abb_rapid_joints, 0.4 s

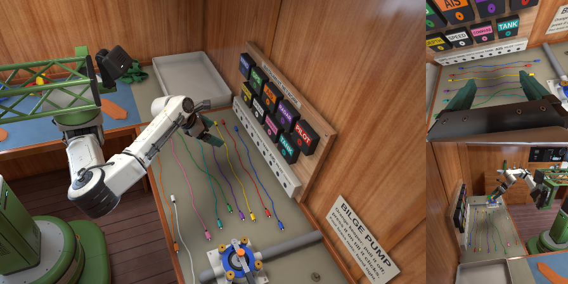R joints 91 106 -67 127 -97 62 48, 759 -120 1126, 74 0 -67, 0 -100 0, 94. Torso joints 334. Base. Camera 453 -827 1865, 28 64 -71, 94 -34 5
MoveAbsJ [90.8,106.5,-67.2,126.9,-96.5,62.1,47.7], vmax, fine, tool0;
g_MoveTo 94.0;
Set_torso [334.1];
Set_base [0.0,0.0,0.0];

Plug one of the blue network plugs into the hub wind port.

MoveAbsJ [88.4,105.2,-69.1,128.0,-99.2,60.5,48.2], vmax, fine, tool0;
g_MoveTo 54.0;
Set_base [0.1,0.0,0.0];
